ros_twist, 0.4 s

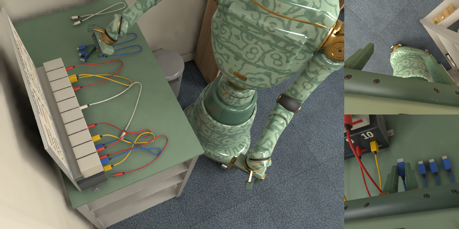R 361 -594 910, 56 -44 -70, -62 -79 0, 15. L 431 198 789, 0 0 -100, 0 -100 0, 110. Base. Camera 934 40 2041, -42 -16 -89, -50 87 8

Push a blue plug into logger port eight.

right_twist: {linear: {x: 0.064, y: 0.047, z: 0.174}, angular: {x: 0.00, y: 0.00, z: 0.02}}
right_gripper: {position: 0.000}
left_twist: {linear: {x: 0.000, y: 0.000, z: 0.000}, angular: {x: 0.00, y: 0.00, z: 0.00}}
left_gripper: {position: 0.110}
cmd_vel: {linear: {x: 0.000, y: 0.000}, angular: {z: 0.000}}
